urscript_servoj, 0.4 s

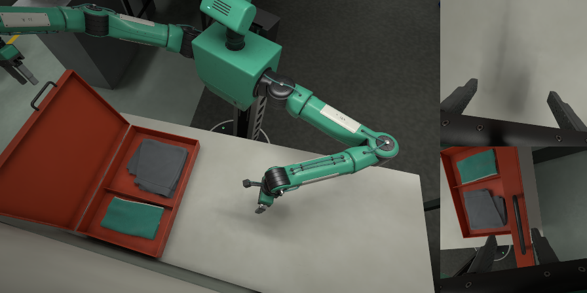R joints 122 39 -95 41 -70 113 -14, 688 -446 1361, 7 26 -96, 40 -89 -21, 54. L joints 77 91 -78 129 88 -79 -28, 420 421 1001, 13 -9 -99, -91 -42 -9, 110. Torso joints 656. Base. Camera 682 464 1944, -33 -31 -89, -63 78 -4
servoj([2.1248, 0.6839, -1.6495, 0.7074, -1.2172, 1.9805, -0.2514]) # right
rq_move(131) # right
servoj([1.3424, 1.5873, -1.3684, 2.2465, 1.5432, -1.3847, -0.4854]) # left
rq_move(1) # left
set_torso([0.656])
set_base([0.000, 0.000, 0.0000])

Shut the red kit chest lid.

servoj([2.1218, 0.6808, -1.6521, 0.6919, -1.2247, 1.9773, -0.2647]) # right
servoj([1.3401, 1.5952, -1.3694, 2.2492, 1.5436, -1.3817, -0.4900]) # left
set_base([0.000, 0.000, -0.0001])
